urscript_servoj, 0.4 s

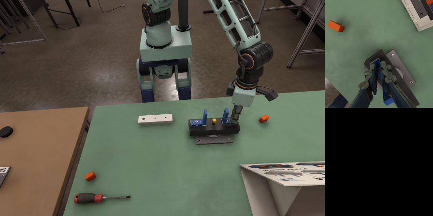R joints -29 41 4 89 -3 50 -36, 501 290 103, 1 0 -100, 94 -34 0, 9. Torso joints 405. Base. Camera 925 68 705, -63 -8 -77, 0 99 -10
servoj([-0.5039, 0.7125, 0.0698, 1.5509, -0.0609, 0.8747, -0.6327])
rq_move(238)
set_torso([0.405])
set_base([0.000, 0.000, 0.0000])

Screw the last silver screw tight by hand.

servoj([-0.5947, 0.7237, -0.0704, 1.5398, 0.0591, 0.8764, -0.1875])
rq_move(255)
